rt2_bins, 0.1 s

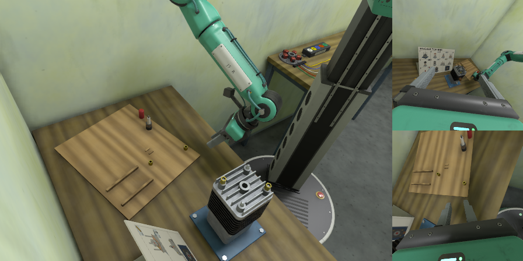R 319 -404 122, 9 -55 -83, -98 12 -18, 30. L 556 101 521, 18 -92 -34, -91 -29 29, 110. Camera 889 -359 754, -68 -12 -72, -29 95 11

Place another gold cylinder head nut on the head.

0 123 115 116 121 137 141 184 128 128 128 128 128 128 0
